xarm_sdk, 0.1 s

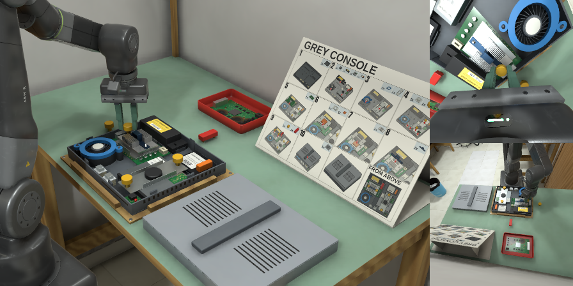R 452 101 56, 0 0 -100, -67 74 0, 23. Base. Camera -286 -892 734, 63 58 -52, 68 -73 0
arm.set_servo_cartesian([452.0, 100.8, 55.8, -180.0, 0.3, -137.6])
arm.set_gripper_position(181)
base.move(0.0, 0.0, 0.0)

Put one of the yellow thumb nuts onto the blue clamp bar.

arm.set_servo_cartesian([451.4, 100.7, 54.5, -180.0, 0.2, -140.1])
arm.set_gripper_position(297)
base.move(-0.1, -0.1, 0.0)
